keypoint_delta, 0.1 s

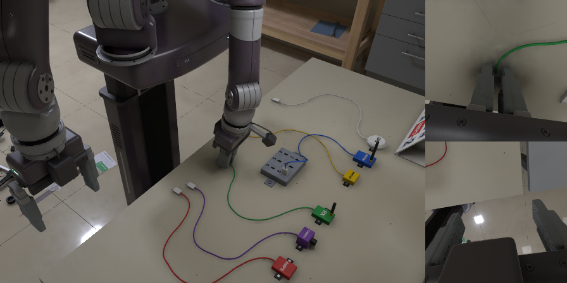R -238 490 405, 0 100 0, -63 0 -78, 94. L 37 700 715, -14 99 10, -58 0 -81, 13. Base. Camera 717, 0 66 75, 100 0 0

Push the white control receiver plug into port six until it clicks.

R500500500 L500485501512501508499501487 B500500500
